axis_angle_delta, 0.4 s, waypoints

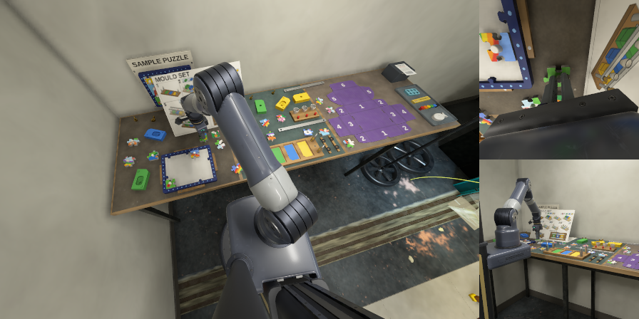R 564 265 29, -1 -1 -100, 92 38 -1, 10. Base. Camera 26 145 732, 46 -7 -89, -15 -99 0

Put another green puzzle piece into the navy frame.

position: -1.5 0.6 5.0; rotation: -0.02 -0.05 -1.00 5.7; gripper: 0.6
